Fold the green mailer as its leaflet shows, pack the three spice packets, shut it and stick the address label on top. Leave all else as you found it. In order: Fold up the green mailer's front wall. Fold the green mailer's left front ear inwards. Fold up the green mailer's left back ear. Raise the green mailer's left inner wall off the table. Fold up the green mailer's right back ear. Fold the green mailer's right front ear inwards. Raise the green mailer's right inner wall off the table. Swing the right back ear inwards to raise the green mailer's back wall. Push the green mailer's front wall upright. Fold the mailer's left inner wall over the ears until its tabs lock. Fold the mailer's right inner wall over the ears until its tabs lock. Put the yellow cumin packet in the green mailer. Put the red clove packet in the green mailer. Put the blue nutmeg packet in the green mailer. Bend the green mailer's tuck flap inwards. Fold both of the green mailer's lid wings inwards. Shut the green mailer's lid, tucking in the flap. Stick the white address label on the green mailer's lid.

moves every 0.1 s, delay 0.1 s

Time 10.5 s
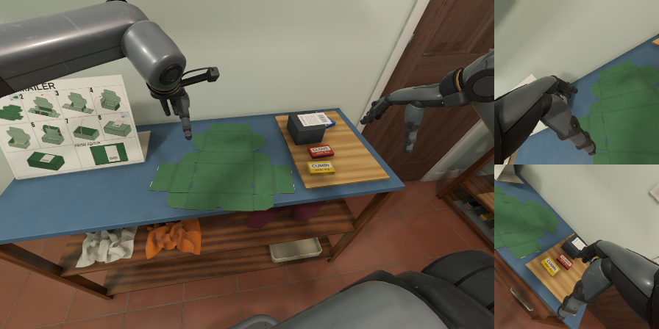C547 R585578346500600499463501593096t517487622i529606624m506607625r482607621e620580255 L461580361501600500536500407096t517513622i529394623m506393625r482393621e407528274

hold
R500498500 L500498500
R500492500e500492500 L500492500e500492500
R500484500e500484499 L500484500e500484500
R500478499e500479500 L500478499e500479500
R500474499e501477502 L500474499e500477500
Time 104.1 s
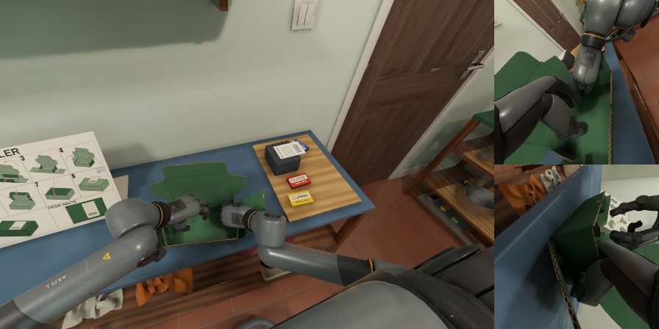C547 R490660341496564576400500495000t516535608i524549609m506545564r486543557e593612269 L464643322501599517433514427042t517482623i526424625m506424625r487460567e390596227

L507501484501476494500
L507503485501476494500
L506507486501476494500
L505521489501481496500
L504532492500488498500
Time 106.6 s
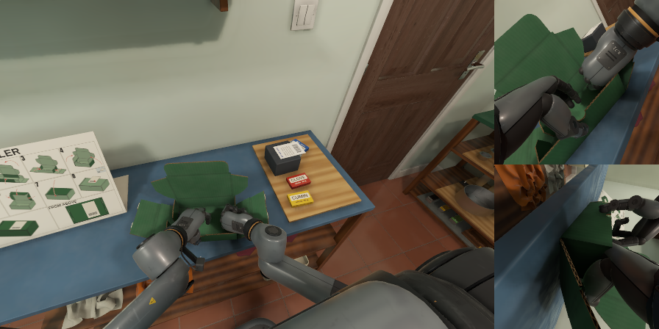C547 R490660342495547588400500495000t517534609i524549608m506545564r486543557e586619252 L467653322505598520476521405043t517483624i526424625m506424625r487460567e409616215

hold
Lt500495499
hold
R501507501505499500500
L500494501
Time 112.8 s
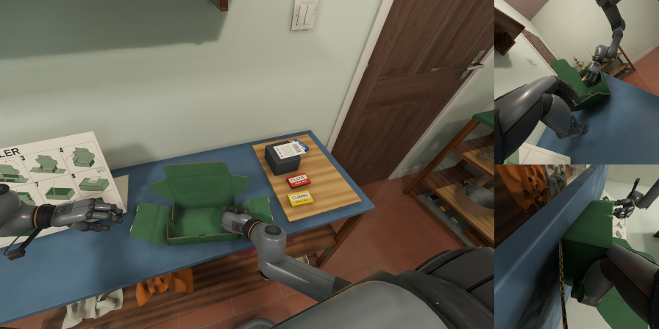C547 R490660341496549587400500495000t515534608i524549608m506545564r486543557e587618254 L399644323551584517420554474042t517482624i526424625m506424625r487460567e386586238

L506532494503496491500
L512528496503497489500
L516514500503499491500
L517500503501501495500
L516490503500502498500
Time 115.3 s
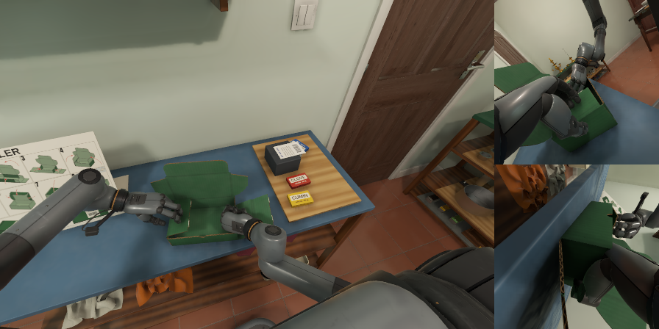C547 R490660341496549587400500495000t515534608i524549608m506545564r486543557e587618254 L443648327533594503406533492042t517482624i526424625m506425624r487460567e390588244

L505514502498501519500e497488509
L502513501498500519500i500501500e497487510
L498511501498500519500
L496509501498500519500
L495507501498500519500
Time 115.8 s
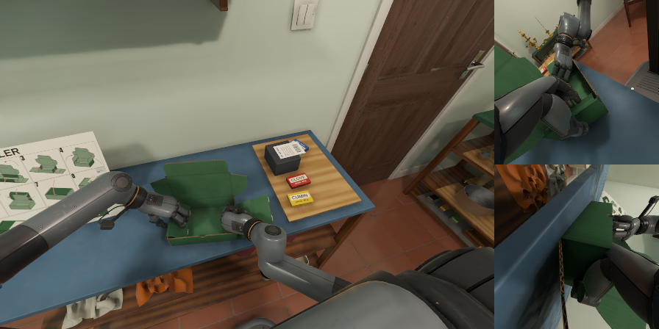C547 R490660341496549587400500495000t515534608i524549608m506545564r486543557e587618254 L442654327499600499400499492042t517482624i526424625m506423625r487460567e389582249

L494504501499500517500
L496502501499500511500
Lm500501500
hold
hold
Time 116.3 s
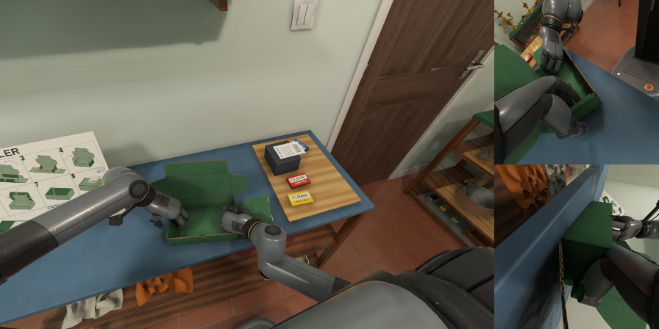C547 R490660341496549587400500495000t515534608i524549608m506545564r486543557e587618254 L440655327482598498402482492042t517482624i526424625m506423625r487460567e389580252

hold
Lt500494500i500501500
Li500500501
Li500500501
Lt500495500i500501500
Lt500495500
L499502501t500495500m500501500
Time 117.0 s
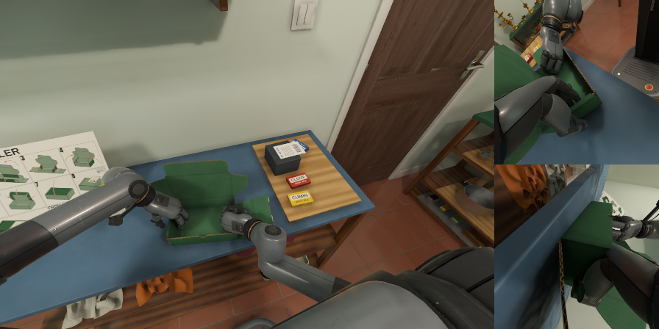C547 R490660341496549587400500495000t515534608i524549608m506545564r486543557e587618254 L440655327482598498402482492036t517475624i526423625m506423625r487460567e389580252

Lt500496500i500501500
Lt500496500
Lt500496500
Lt500495500
Lt500496500
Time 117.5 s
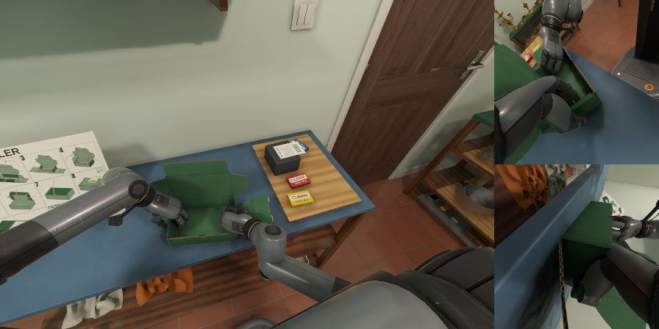C547 R490660341496549587400500495000t515534608i524549608m506545564r486543557e587618254 L440655327482598498402482492029t517469624i526423625m506423625r487460567e389580252

Lt500496500
Lt500495500
hold
Lt500495500
Lt500495500
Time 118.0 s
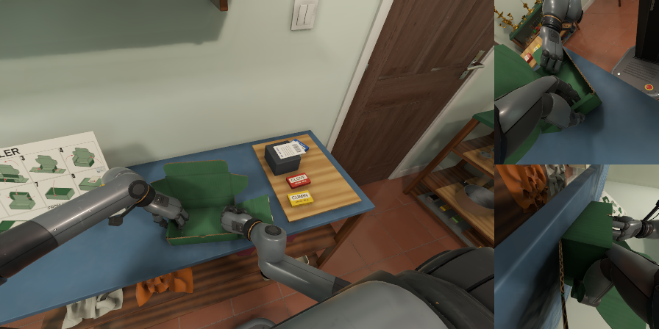C547 R490660341496549587400500495000t515534608i524549608m506545564r486543557e587618254 L440655327482598498402482492023t517462624i526423625m506423625r487460567e389580252

Lt500497498i500504499m500503499
Lt500495497i500505499m500504499r500499498
Lt500494497i499507499m500506499
Lt501493498r500500497
Lt501493498m500505499r500500498
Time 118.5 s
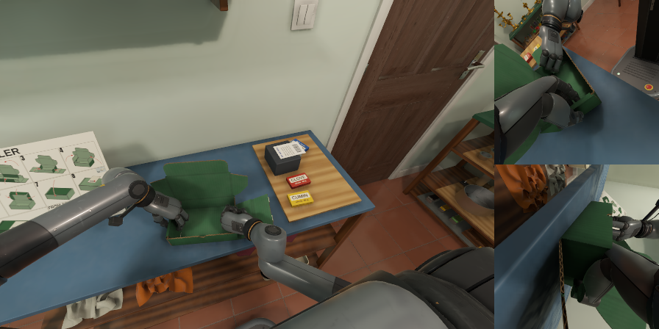C547 R490660341496549587400500495000t515534608i524549608m506545564r486543557e587618254 L440655327482598498402482492016t517458622i526426625m506426624r487459565e389580252

Lt501492497i500505499r500500498
Lt501492497m500504499
Lt501491497i500505499m500504499r500500499
Lt501490497m500505499r500500499
Lt501490496i500505499
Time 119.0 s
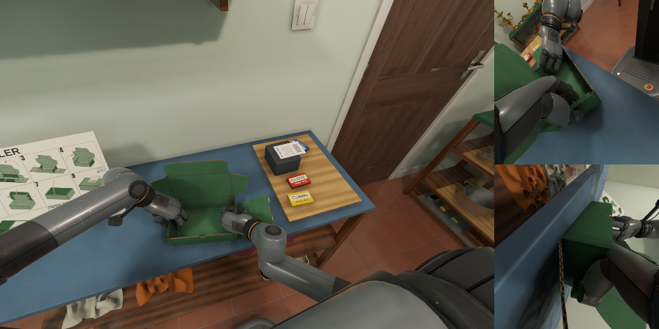C547 R490660341495549587400500495000t515534608i524549608m506545564r486543557e587618254 L440655327482598498402482492012t517457622i526428624m506428624r487459563e389580252

Lt502489495i500505499r500499499
Lt502488495i500506499m500505498
Lt502487495m500506498r500500499
Lt502486495i500506499r500500499
Lt502486494i500506499
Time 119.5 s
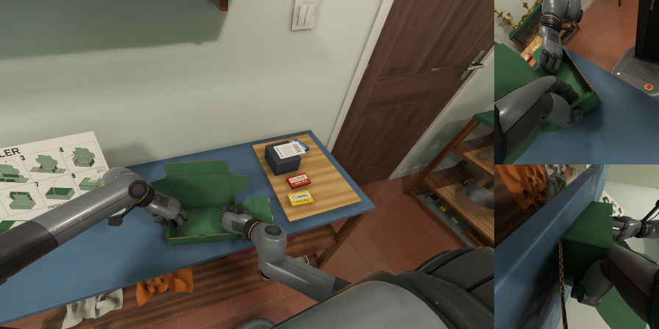C547 R490660341495548587400500495000t515534608i524549608m506545564r486543557e587618254 L440655327482598498402482492009t517455622i526430624m506430624r487459561e389580252

Lt502485493i500507498m500506498r500500499
L501500501500500501500t502484493i500507499m500506498
Lm500506498
L501500502500500501500t503483493i500508499m500507498r500499499
L500501502500500501500t503482492i499509498m500508498
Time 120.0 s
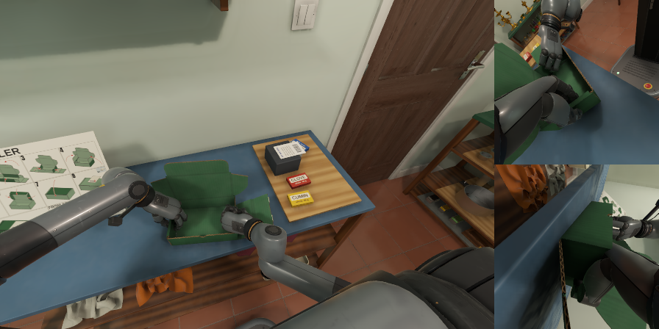C547 R490660341495549587400500495000t515534608i524549608m506545564r486543557e587618254 L439655327481598498402481492005t517453622i525432624m506432623r487459560e389580252

L500501501500500501500t503481491i499510497
L500500501500500502500t503480490i499511497m500510497r500500499
Lt503479490
Lt504478489i499512497m500511496
L499501501
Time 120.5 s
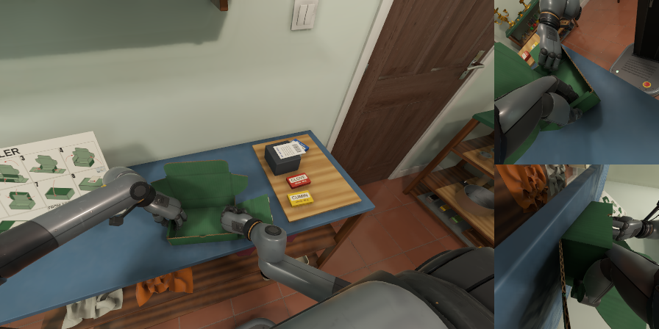C547 R490660341496549587400500495000t515534608i524549608m506545564r486543557e587618254 L439655327479598498403479492005t517453622i525432624m506432624r487458559e389579252

Lt504476488i499513497m500512496r500500499
hold
Lt504475487i499514496
Lt505474486m500513495
Lt505473485i499515495m500514494r500499499
hold
Lt505472484i499516495m500515494
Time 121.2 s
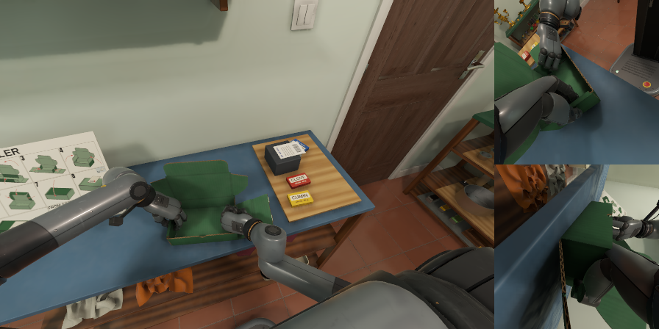C547 R490660341496549587400500495000t515534608i524549608m506545564r486543557e587618254 L439655327479598498403479492004t517452622i525432624m506432623r486457557e389579252

hold
R501505502502500500500t503511495i499492495 L499501501500500500500t505474486i499515496m500513495r500500499
R500504503496500500500t503510496i499493496 L499501502500500496500t504481491i499511497m500510497
R500504504489501500500t503509496i499494496 L498502502500500491500t503487494i500508498m500507498
R500503504484501499500t503508497i499495497 L497503502501500489500t502491496i500506498m500505498
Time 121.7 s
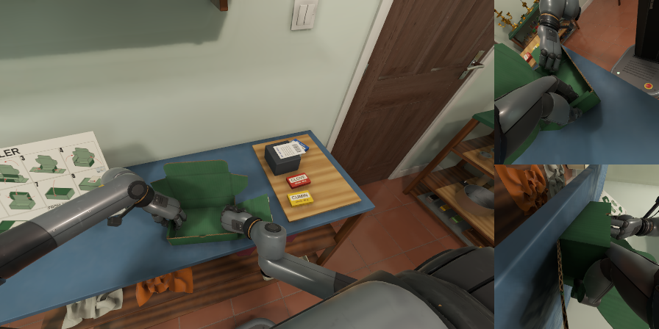C547 R490660341496556583400500495000t515534608i524549608m506545564r486543557e590616261 L439655327486599499401486492005t517453622i525432624m506432624r486457556e389580251

R500503503482501499500t503507497 L498503501501500489500t502493498i500504499m500504499
R500503503481501499500t503506498i500495497 L498503500500500493500t501495498m500503499
R500503502482501499500i500496497 L499503500t501497499i500503499m500502499
R501503501488501499500t502505498 L500505500
L500506500t501498499
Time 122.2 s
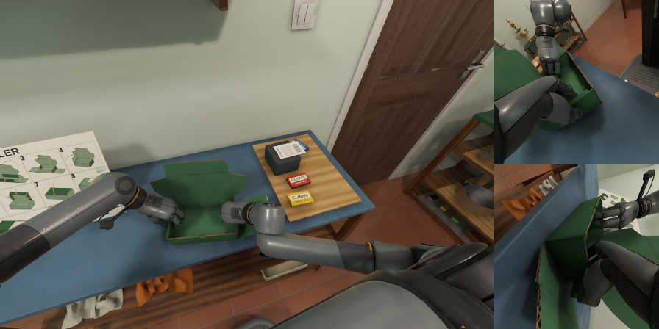C547 R490662341498578562400500497000t516535607i524550608m506545564r486543557e595607280 L439656327496600499400496492006t517454622i526431624m506431623r486457556e389582248

Ri500496498 Li500502500m500501500
Rt502504499m500500501 L500505499t500497499i500501500
hold
Rt501504499 Lt500497499r500500501
Rr500499501
L499507499
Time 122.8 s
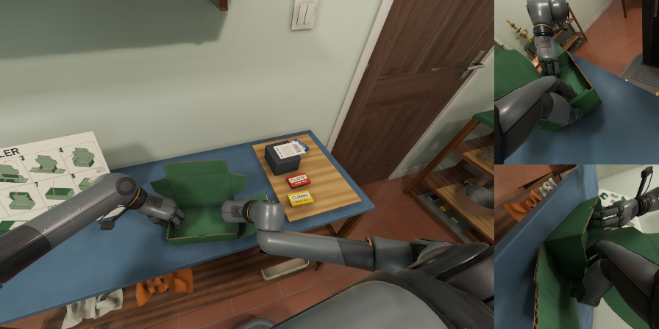C547 R490662341498578562400500497000t516535607i524550609m506545564r486543557e595607281 L439656327496600500400496492007t517454622i526431624m506431623r486457556e389582248

L499509499i500501500
L499511499
L499513499
L499515499r500500502
L499517499
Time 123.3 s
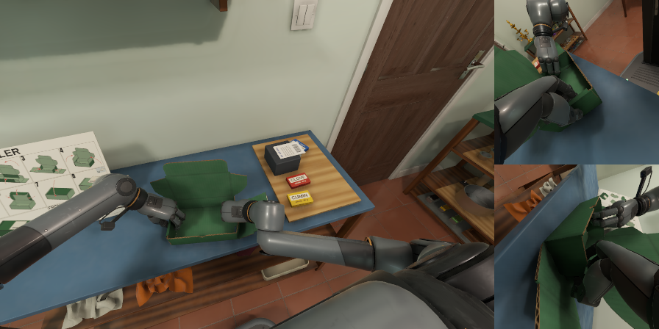C547 R490662342498578562400500497000t516535608i524550609m506545564r487542558e594607281 L439657328496600502400497492007t517455623i525432624m506432623r486457555e389583249

L498519499
L498521498
hold
hold
hold
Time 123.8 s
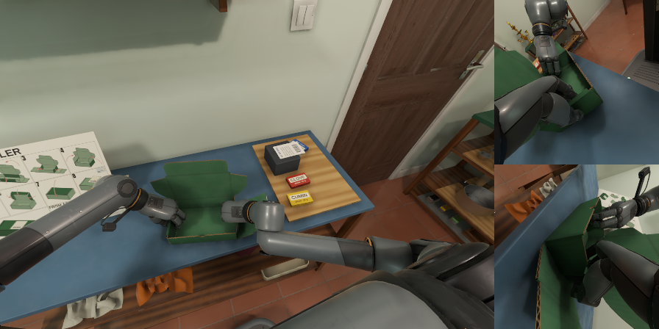C547 R490662342498578562400500497000t516535608i524550609m506545564r487542558e594607282 L439657329496600504400497492008t517457623i525432624m506432623r486457555e389583249

hold
hold
hold
Ri500495496
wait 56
L497517496t501491497i500502500m500501500r500501504
L497514496t502480491i499507498m500506498
L498511497t504469483i499513496m500512495
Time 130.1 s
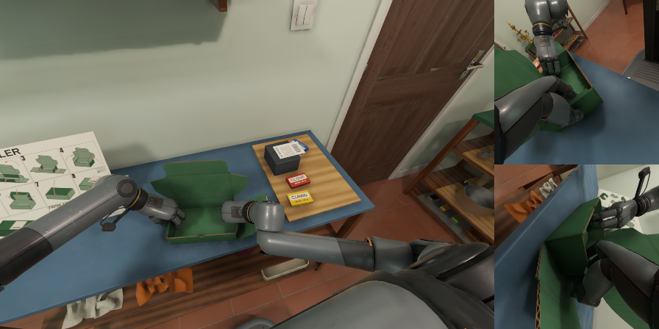C547 R490662341498579562400500497000t516535607i524550608m506545564r487542558e594607281 L439657328496600504400497492005t517455623i525434624m506434623r486458556e388583248

L498508497t505466481i499514496m500513495r500500502
Li499514496
Lm500513495r500500501
hold
R499502502
hold
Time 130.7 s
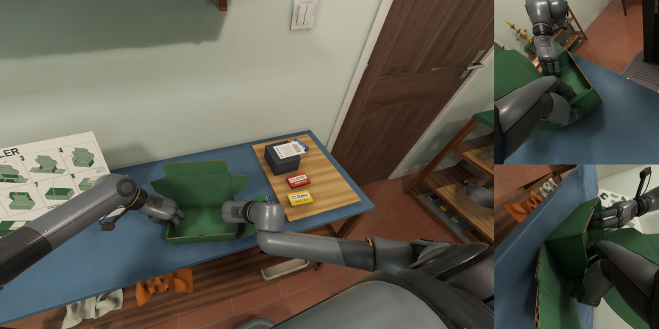C547 R490662341498579562400500497000t516535607i524550608m506545564r487542558e595607281 L439657328496600502400496492003t516454622i525434624m506434623r486457556e389583248

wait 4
Rt501502500i500498499
R500502501t500501500i500499500
Rt500499500i500501500
Rt500498500i500502500
Rt500497500i500503500
R500501501499500500500t500497500i500503500
R503497500494500500500t501492500i501512500m500500502r500499503
R506494498489501500500t501488500i501517500m500497506r500499505
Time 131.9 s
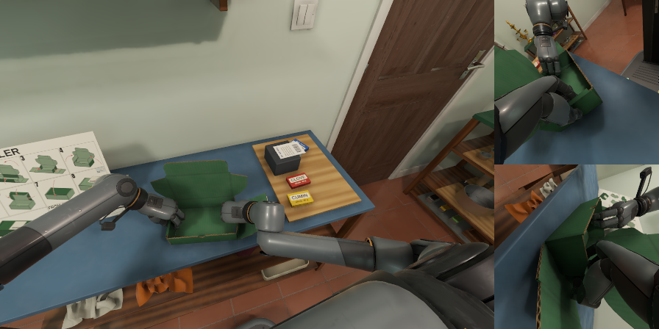C547 R490662341498580560400500497002t515531608i525553608m506545564r487542558e596605282 L439657328496600502400496492003t516454622i525434624m506434623r486457556e389583248

R507494495487501500500t501491501m500498509r500499505
R507495490486500499500t501497500m500500507r500499505
R505497486487500499500m500501505r500499504
R502499484489500500500m500501502r500500503
R501501483490500500500
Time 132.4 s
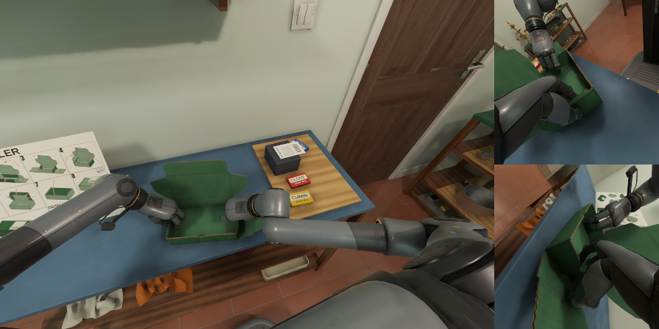C547 R494659334500591541400500498018t517522608i526569609m506543574r487540565e600597288 L439657328496600502400496492003t516454623i525435624m506434623r486457556e389583248

R501501485491500500500
R501501491
R500501497498500499500
Rm500500501
hold
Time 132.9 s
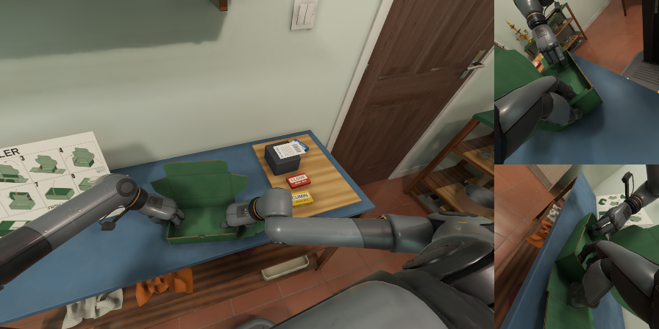C547 R495659329500595531400501498018t517522608i526570609m506544574r487540566e601595289 L439657328496600502400496492003t516454623i525435624m506434623r486457556e389583248

Rt501503500i500498501
Rt500505500i499496501
Ri499495500
Rt500503500i500494500
Rt500502500i499494500
Ri499495500
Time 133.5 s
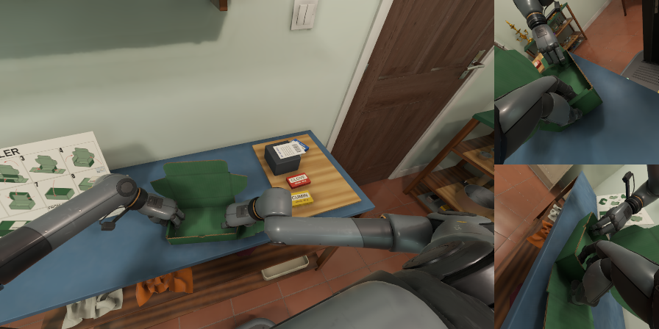C547 R495660329500595531400501498010t517527608i525563609m506544575r487540566e601595289 L439657328496600502400496492003t516454623i525435624m506434623r486457556e389583248

Rt500502500i499494500
Rt500503500i499494500
Rt500504500i499494500
Rt500504500i499494500
Rt500504500i500495500
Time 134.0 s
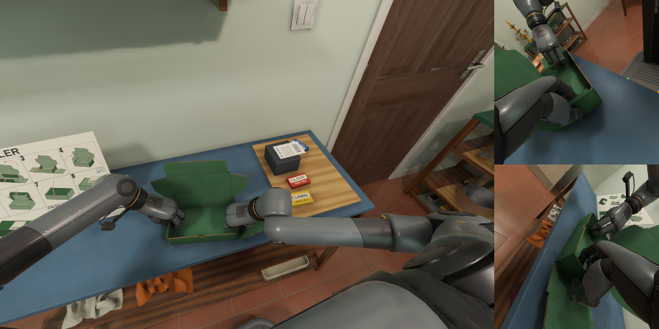C547 R495660329500595531400501498001t517531608i525555610m506544575r487540566e601595289 L439657328496600502400496492003t516454623i525435624m506434623r486457556e389583248

Rt500504499i500499499
Rt500505500
Rt501504498i500494497m500500499
Rt502511494i499486492m500500497r500500498
Rt503518489i498479485r500500497
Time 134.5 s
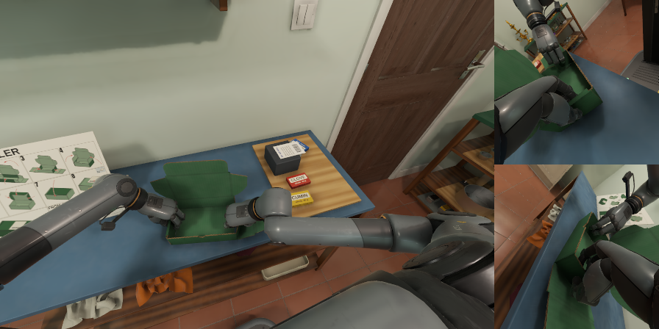C547 R495659329500595531400501498000t517534608i524553610m506544575r487540566e601595289 L439657328496600502400496492003t516454623i525435624m506434623r486457556e389583248

Rt503521487i498479483m500500497
R500502501500500500500t504522487i499478483m500500497r500500497 Lt507468482i499514495r500500501
R500502501m500500497r500500497
R499501501m500500497
R499501501499499500500i498478482m500500497r500500497
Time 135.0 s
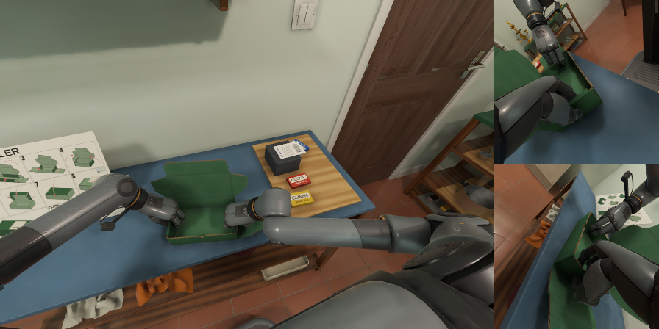C547 R494659329499595531400500499000t517536608i524552610m506544570r487541561e600596289 L439657328496600502400496492003t517454623i525434624m506434623r486457556e389583248

R500502501
R500502501m500500497r500501497
R500502501
R500502500m500500497r500501498
R499502500
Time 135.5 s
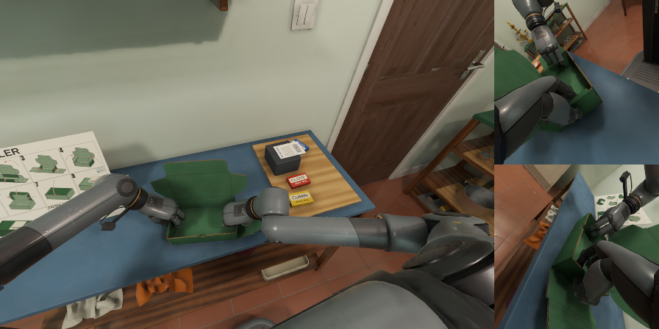C547 R492659329499595531400499499000t516537608i524551610m506544566r487541558e600596290 L439657328496600502400496492003t517454623i525434624m506434623r486457556e389583248

hold
R500501500
hold
R501503501
R502505501
